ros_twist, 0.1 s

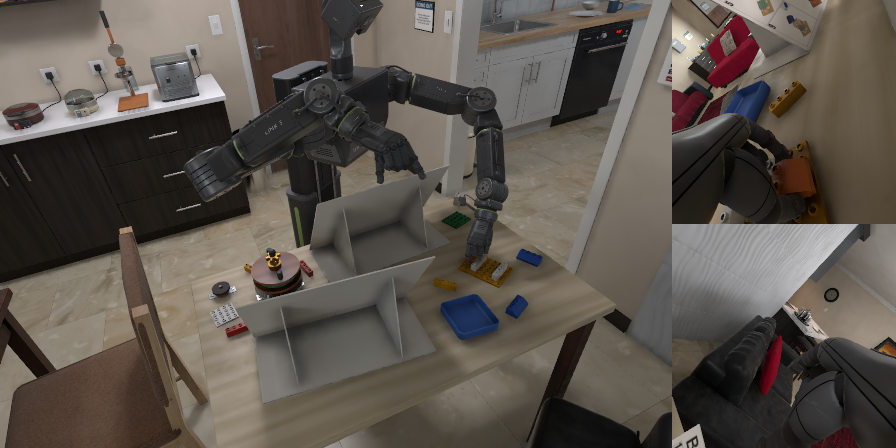R 432 -370 451, 34 0 -94, 94 0 34, 55, tips 12 -7 104, 12 85 105, 5 36 62, -9 34 55, -18 33 50. L 493 -25 26, 1 -5 -100, -10 99 -5, 15, tips 10 -20 104, 17 -57 105, 5 -38 53, -9 -36 47, -18 -35 43. Base. Camera 742 -967 817, -51 64 -57, 81 57 -8

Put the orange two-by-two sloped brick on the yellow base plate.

right_twist: {linear: {x: 0.000, y: 0.000, z: 0.000}, angular: {x: 0.00, y: 0.00, z: 0.00}}
right_gripper: {position: 0.055}
right_thumb: {thumb_x: 0.000, thumb_y: 0.000, thumb_z: 0.000}
right_index: {index_x: 0.000, index_y: 0.000, index_z: 0.000}
right_middle: {middle_x: 0.000, middle_y: 0.000, middle_z: 0.000}
right_ring: {ring_x: 0.000, ring_y: 0.000, ring_z: 0.000}
right_little: {little_x: 0.000, little_y: 0.000, little_z: 0.000}
left_twist: {linear: {x: -0.005, y: 0.002, z: -0.013}, angular: {x: 0.00, y: 0.00, z: 0.00}}
left_gripper: {position: 0.000}
left_thumb: {thumb_x: -0.006, thumb_y: 0.026, thumb_z: 0.015}
left_index: {index_x: 0.001, index_y: -0.018, index_z: 0.008}
left_middle: {middle_x: 0.000, middle_y: 0.000, middle_z: 0.000}
left_ring: {ring_x: 0.000, ring_y: 0.000, ring_z: 0.000}
left_little: {little_x: 0.000, little_y: 0.000, little_z: 0.000}
cmd_vel: {linear: {x: 0.000, y: 0.000}, angular: {z: 0.00}}
